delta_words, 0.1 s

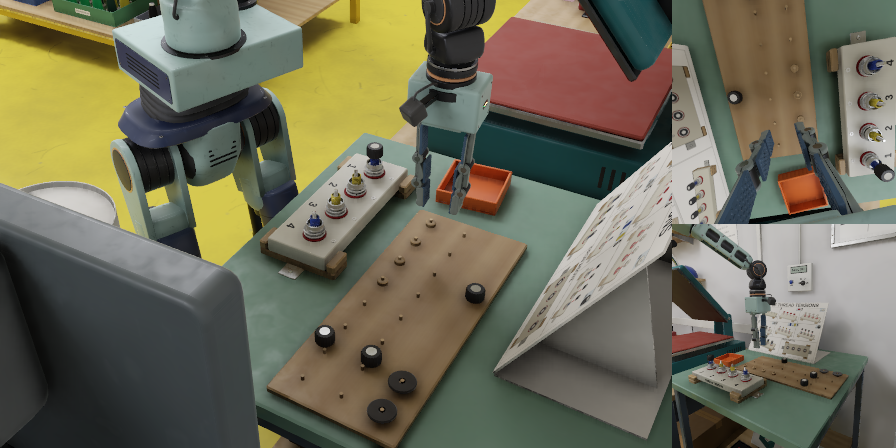R 138 651 920, -1 100 0, -91 -1 42, 36. Base. Camera 771, -1 61 79, 100 1 0

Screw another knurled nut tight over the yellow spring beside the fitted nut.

R right 19 down 1 near 43 ccw 24 tipright 1
